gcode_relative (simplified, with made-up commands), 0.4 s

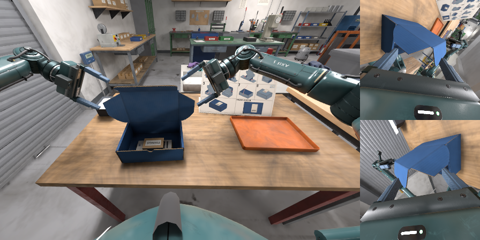R 530 -83 235, -10 85 -52, -19 -53 -83, 108. L 532 258 236, -12 -84 -52, 17 -54 83, 108. Base. Head -4 40. Camera 114 -6 446, 76 -5 -64, -7 -100 0

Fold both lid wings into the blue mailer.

T1 G91 G1 X-13.9 Y27.6 Z-7.0 A0.3 B12.1 C-0.4 S107.6
T2 G91 G1 X-13.8 Y-34.5 Z-6.8 A0.1 B13.1 C-0.4 S107.6
